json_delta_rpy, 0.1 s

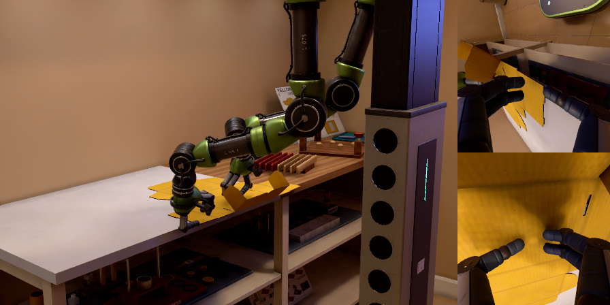R 449 16 8, 14 20 -97, -1 98 20, 26, tips 0 -22 129, 12 21 130, -12 21 131. L 381 249 17, 13 -71 -69, 16 70 -69, 26, tips 0 22 129, 12 -21 131, -12 -21 131. Base. Camera -718 1454 563, 62 -75 -21, -77 -64 -1

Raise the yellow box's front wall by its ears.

{"right": {"position": {"x": -0.1, "y": -0.1, "z": -0.3}}, "left": {"position": {"x": 2.2, "y": -7.8, "z": -2.3}}}
